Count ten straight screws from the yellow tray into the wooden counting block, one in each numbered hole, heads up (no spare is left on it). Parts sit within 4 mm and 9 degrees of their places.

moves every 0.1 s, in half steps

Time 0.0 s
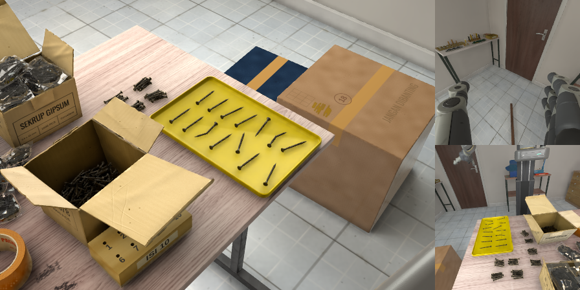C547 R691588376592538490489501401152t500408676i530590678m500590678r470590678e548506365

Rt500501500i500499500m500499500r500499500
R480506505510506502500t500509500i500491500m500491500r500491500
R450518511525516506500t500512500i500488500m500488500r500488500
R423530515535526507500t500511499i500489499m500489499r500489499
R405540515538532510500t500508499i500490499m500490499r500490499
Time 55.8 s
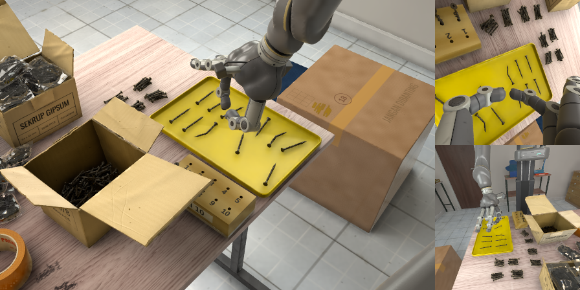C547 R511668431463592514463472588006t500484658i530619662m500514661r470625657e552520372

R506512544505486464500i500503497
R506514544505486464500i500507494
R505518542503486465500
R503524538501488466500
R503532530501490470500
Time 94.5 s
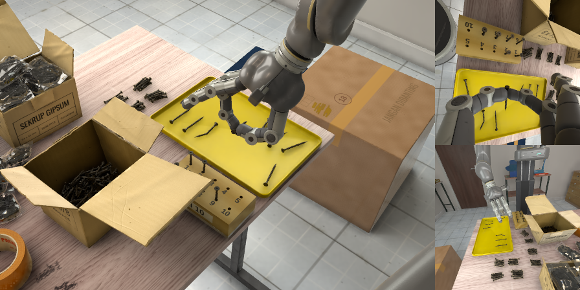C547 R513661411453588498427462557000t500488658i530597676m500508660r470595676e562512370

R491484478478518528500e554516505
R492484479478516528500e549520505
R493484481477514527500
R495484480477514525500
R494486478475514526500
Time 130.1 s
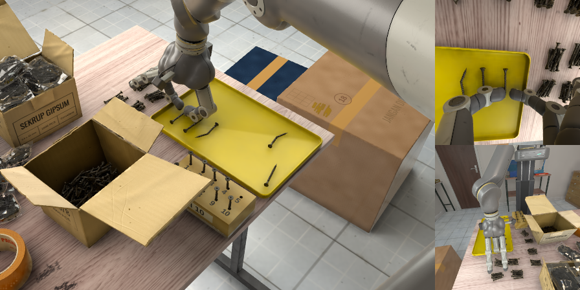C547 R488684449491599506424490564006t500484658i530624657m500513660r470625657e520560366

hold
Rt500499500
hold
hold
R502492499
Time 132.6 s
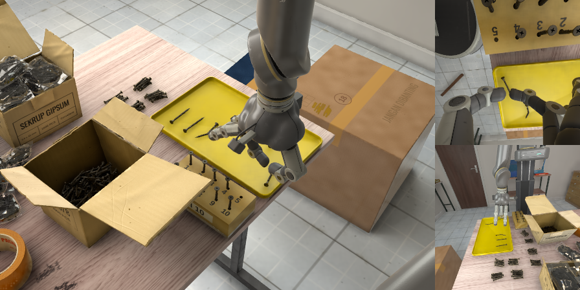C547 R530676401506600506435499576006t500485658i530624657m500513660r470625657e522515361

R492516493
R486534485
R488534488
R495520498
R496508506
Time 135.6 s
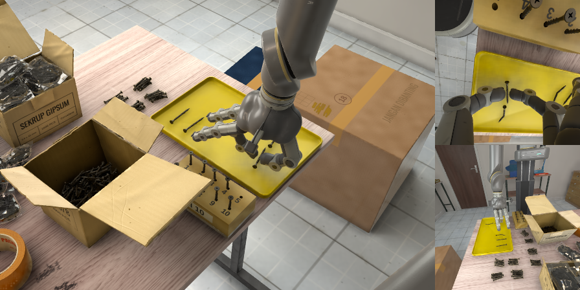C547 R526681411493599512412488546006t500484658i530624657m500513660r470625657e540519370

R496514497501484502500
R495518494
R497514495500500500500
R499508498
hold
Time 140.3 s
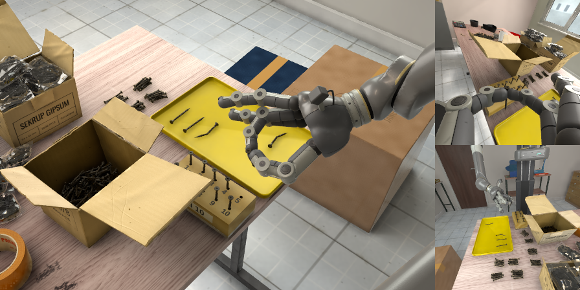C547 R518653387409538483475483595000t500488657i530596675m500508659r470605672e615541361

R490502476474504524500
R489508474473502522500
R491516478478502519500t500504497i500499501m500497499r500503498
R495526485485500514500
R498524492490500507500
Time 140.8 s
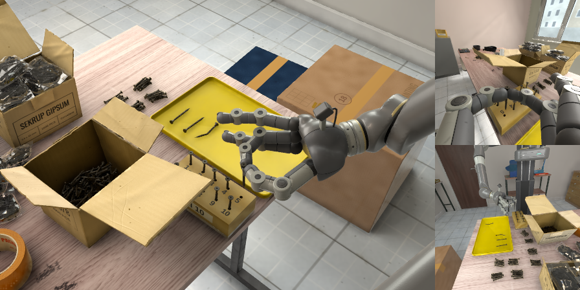C547 R516656382404519479478498598000t500488657i530595676m500508660r470604673e616557361

R498512496
hold
hold
hold
R500514500
R500526500
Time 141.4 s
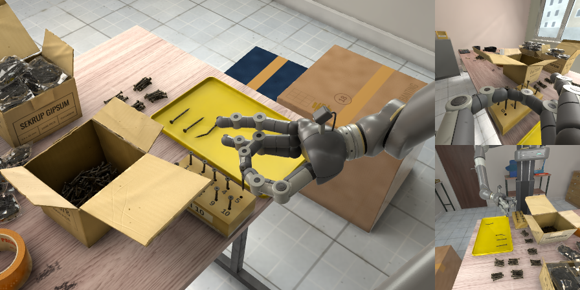C547 R515659382404518479478499598000t500488657i530595676m500508660r470605673e615560361

R498526501
R500520500
R504520498500500500500
R506522499
R505526502
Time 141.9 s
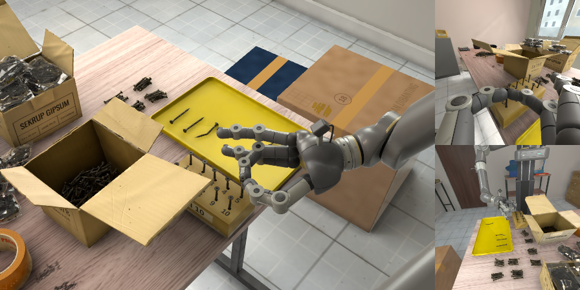C547 R516665382404517479478499598000t500488657i530595676m500508660r470605673e614566361

R501528502
R500524500
R499516498
hold
hold
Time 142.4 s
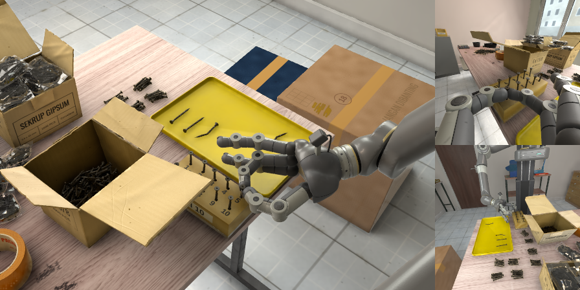C547 R516670382404517479478499598000t500488657i530595676m500509660r470605673e612571360

hold
Rt500502499m500498500r500502499
Rt500501500m500499500r500501500
Rt500498500m500502500
Rt500497500m500503500
R500500500t500491501i500510495m500509500r500506496
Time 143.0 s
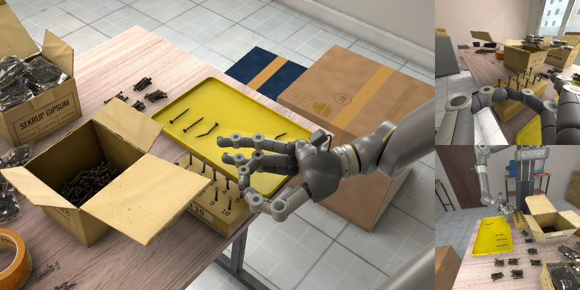C547 R516670382404518479478499598000t500487657i530595676m500510660r470604673e612571360

Rt500488501i500519490m500513500r500508495
Ri500523486r500514490
Rr500509493
Rr500507494
Ri500505496r500507494
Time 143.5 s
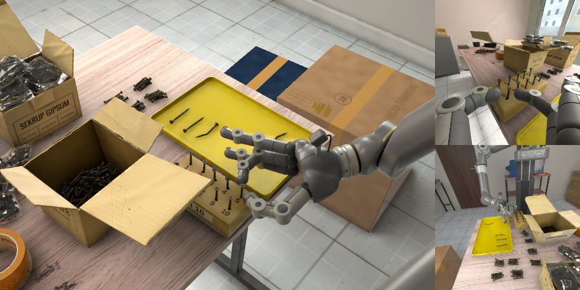C547 R516670382404518479478499598024t500476658i530616665m500523660r470616664e612571360

Rt500499500r500508493
Ri500505496
Ri500505496
Ri500505495
R503498501i500504496
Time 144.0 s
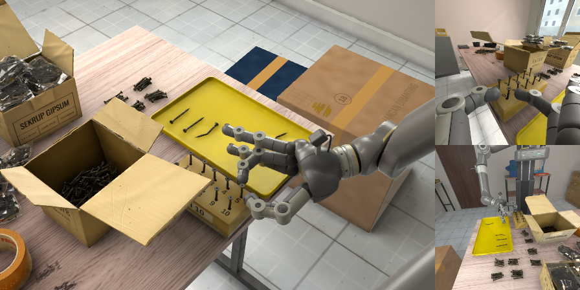C547 R516670382404518479478499598025t500475658i530621660m500523660r470624657e612571360

R505494502i500504496
R512488503
R520480504
R529472506498502496500
R537466507497504488500
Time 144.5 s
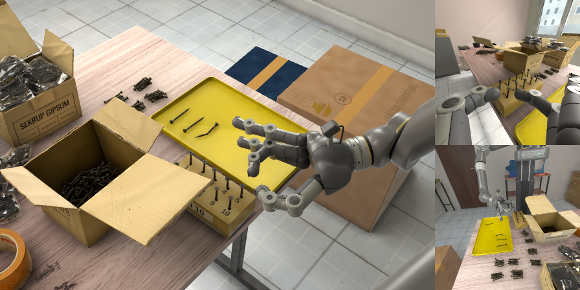C547 R522665383404520480479501598025t500475658i530621660m500523660r470624657e615566360

R541464507496506482500
R538466504497508479500
R527476500497506484500
R512488501498502492500
R503498501
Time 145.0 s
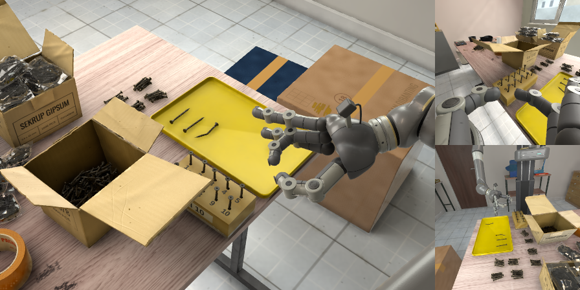C547 R529659384407532484485506599025t500475658i530621660m500523660r470624657e619549359

hold
hold
Rt500498503i500503497m500503502r500499501
Rt500487512i500496503m500517513r500491508
Rt500460521i500484511m500541520r500479515
Rt500446518i500475515m500552516r500470519
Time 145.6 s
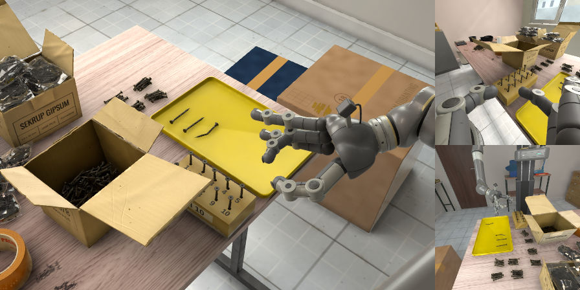C547 R529659384407532484485506599053t500463669i530613666m500539673r470617663e619549359

Rt500446507i500481510m500546506r500475514
Rt500466499r500484508
Rt500481496i500499499m500513498
Ri500498500m500509498
hold
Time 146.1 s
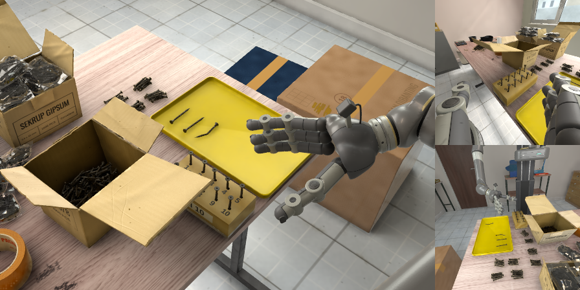C547 R529659384407532484485506599152t500409677i530594677m500587679r470591678e619549359

Ri500497501m500504499e509504496
hold
hold
Re553542458
Re572556438
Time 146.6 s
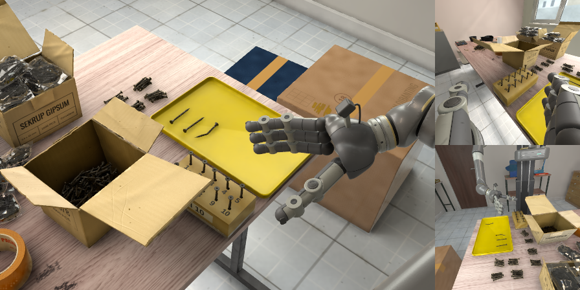C547 R528659384407532483484506599152t500407676i530590678m500590678r470591678e625553355

Re547544455
Re533534464
Re531538463
Re528540462
R500498500e523544464
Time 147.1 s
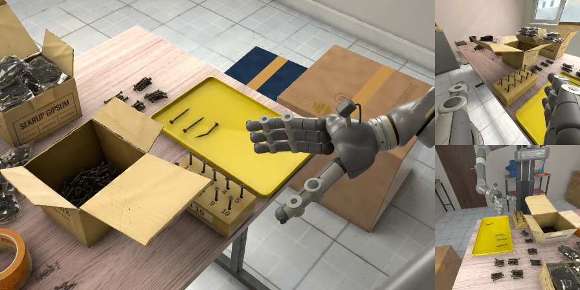C547 R529659384407532483485506599152t500407676i530590678m500590678r470591678e635564343

Re522540463
R497500499499500498500t500505500i500495500m500495500r500495500e517534467
R496498493499504494500t500512500i500488500m500488500r500488500e514506480
R491496487498508487500m500488500e513476491
R489496483498510483500t500509499i500490499m500489499r500490499e512462497
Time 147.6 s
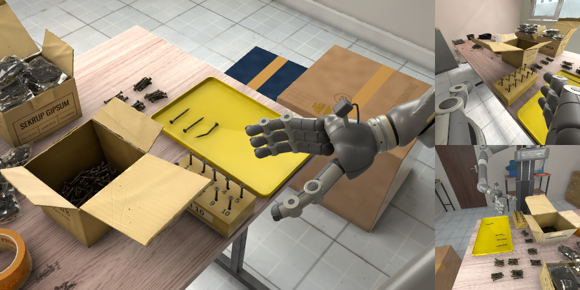C547 R528659382408536486488508599140t500417677i530580679m500580679r470580679e640568336

R489496481497510481500t500508499i500489499m500489499r500490499
R489494481497512481500t500507500i500489500m500489500r500489500
R487496482499514480500t500507500i500488500m500488500r500489500
R487498482501516479500t500507500i500487500m500487500r500488500
R485500483501518479500t500507499i500488500m500488500r500489500
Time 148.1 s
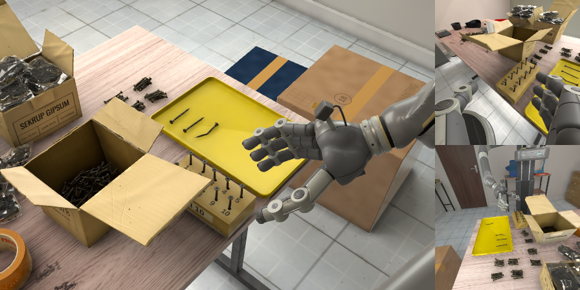C547 R524658378415553497502510599113t500427676i530564678m500563678r470565678e641555337

R486500485502520481500t500508499i500495500m500495500r500490500
R486502485505522482500t500509499i500495500m500496500r500495500
R487506486506524484500t500510500r500497500
R486508489506526486500t500501500i500499500m500499500
R485512492507526488500t500505501i500495500m500495500r500495500
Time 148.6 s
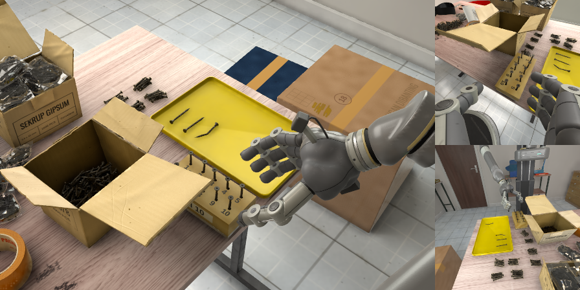C547 R521660374426565516525504597095t500437676i530556678m500556678r470556678e640547339

R486514494506526490500t500503500i500499500m500499500r500499500
R486516498508526494500t500505500i500498500m500498500r500498500e497536504
R487518500508526494500t500513500i500495500m500495500r500495500e496548502
R485520501507524496500t500503500i500501500m500501500r500501500e496560497
R485522501505522497500i500502500m500502500e500566491
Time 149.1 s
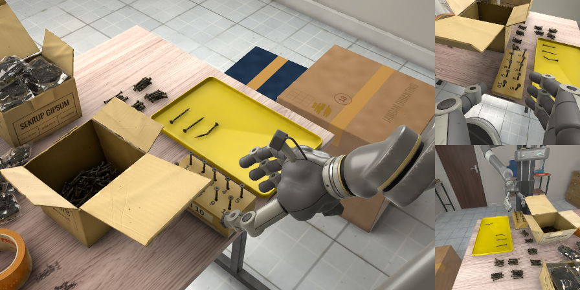C547 R517665374437568537548497588083t500446676i530551678m500551678r470551678e639558340

R487522504506522499500e498570487
R487520506506518499500e493564490
R493514504
hold
hold
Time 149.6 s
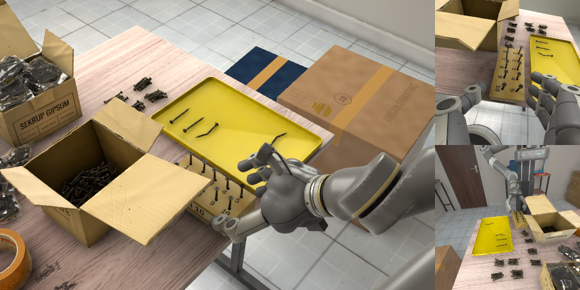C547 R514669375442567547558493581088t500443676i530555678m500555678r470554678e638570338

R500500500500502500500
R493510504
R488520508
R487522511
R488522508
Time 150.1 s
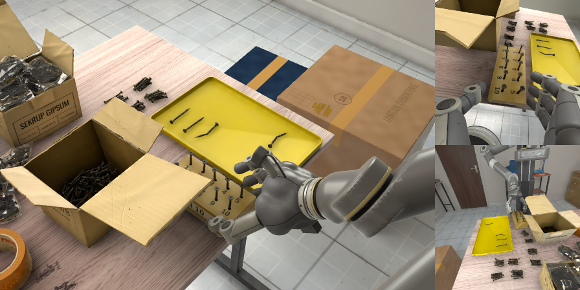C547 R513672377443567548559493580088t500443676i530555678m500555678r470554678e636574339

R488520508
R490516507
R495508504
R498502501
hold
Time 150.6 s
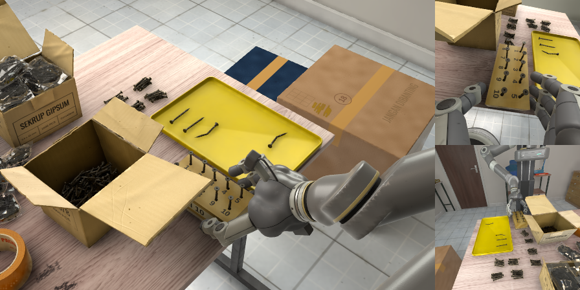C547 R511676378443567548559493580088t500443676i530555678m500555678r470554678e634577340

hold
Rt500512500m500488500r500488500
Rt500516500
Rm500488500r500488500
Rt500512499m500487499r500488499
Rt500519498m500486499r500487499
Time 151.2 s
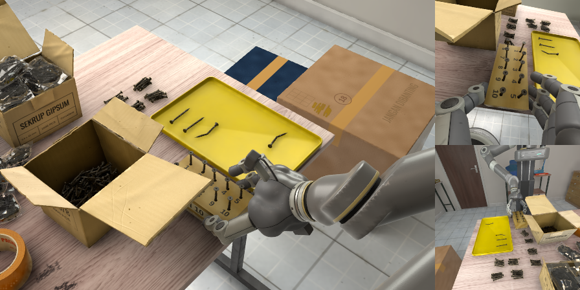C547 R511676378443567548559493580076t500451677i530555678m500550678r470547678e634577340

Rt500522497
hold
hold
hold
hold
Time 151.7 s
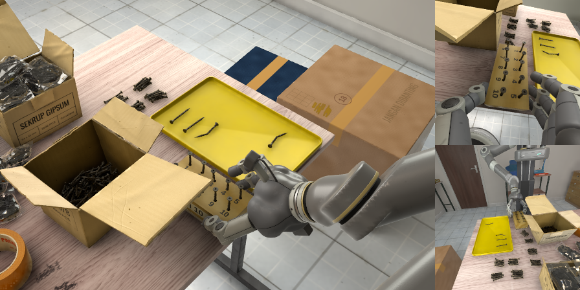C547 R510676378443567548559493581075t500452677i530555678m500550678r470547679e633577340

R504500500500492500500
R505500497500482500500
R509500496498474501500
R510500493498468501500
R507500492501462502500
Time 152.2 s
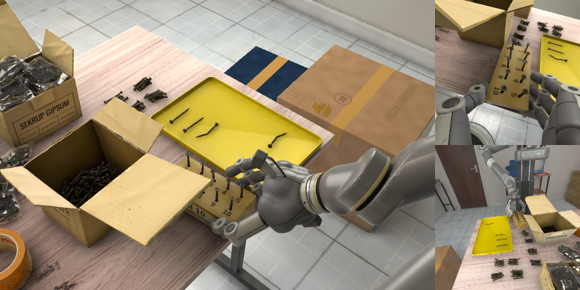C547 R512676378435567536542493590076t500453677i530555678m500553678r470547679e634569343

R505500491502460504500
R501500493501460506500
R496500493500460509500
R495500494500460509500m500481499
R493500495500460509500
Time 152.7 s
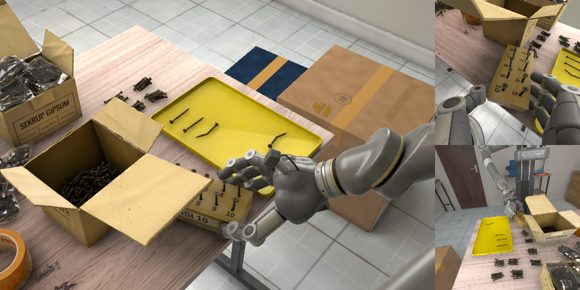C547 R513676377423562515513492599077t500454677i530555678m500555678r470548678e635567342

R491500495499460512500
R488500497498460514500
R486502498497460512500r500485499
R482500500497460512500
R477500498497460512500
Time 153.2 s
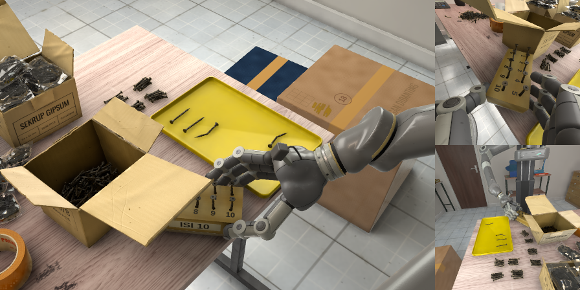C547 R511676377416554489482493598077t500454677i530555678m500555678r470549678e632574343

R476500496496462511500
R480500496497474508500
hold
hold
R492500493498494501500
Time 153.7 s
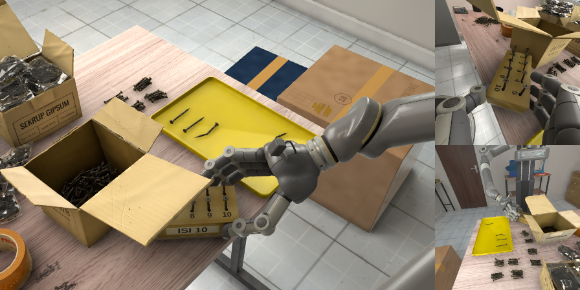C547 R509676377417551478470493595077t500454677i530555678m500555678r470549679e627577347

hold
R493500495498494501500
R491498495499490503500
R487498495499484503500
R479498494498474501500
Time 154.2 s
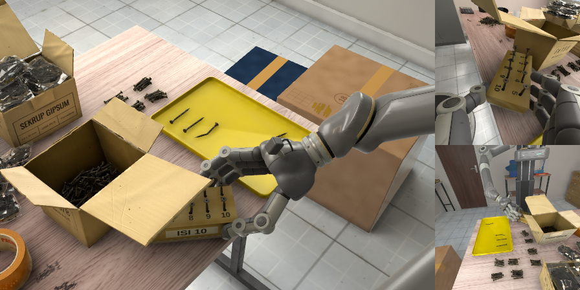C547 R508676377419551472463493593077t500454677i530555678m500555678r470549678e624577350

R471498492496466502500
R466500490497464504500
R463500487497464504500
R460498486497462504500
R456500484497462504500
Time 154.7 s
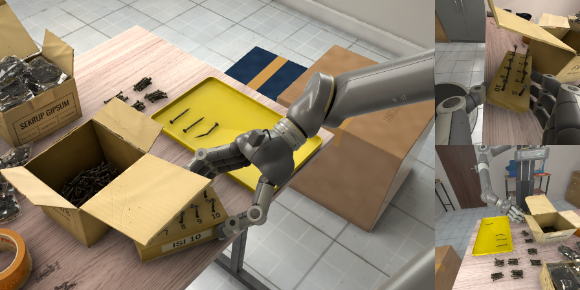C547 R501676376430550449438493578077t500454677i530555678m500555678r470549678e608577361

R454500483496464502500
R453498481496466502500
R455498482496470502500
R465498484496478502500
R479498488
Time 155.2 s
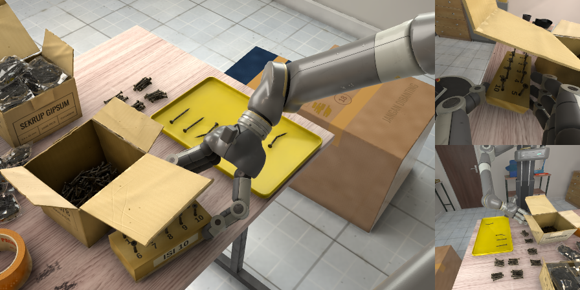C547 R494676374443549434422493562077t500454677i530555678m500554678r470549678e589578369

R486498489498494501500
hold
hold
Rt500490500i500508500m500509500r500512500
Rt500479499m500514499r500514500
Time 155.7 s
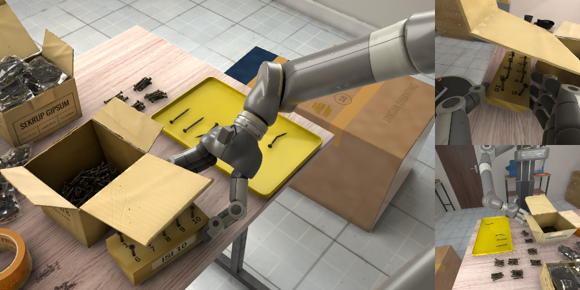C547 R493676373444549433421493561082t500451677i530558678m500556679r470552679e588578369

Rt500479499m500514499r500514500
Rt500479498m500510499r500512499
Rt500486499m500501500r500503499
Rt500494499m500496500
Rt500500501r500498500
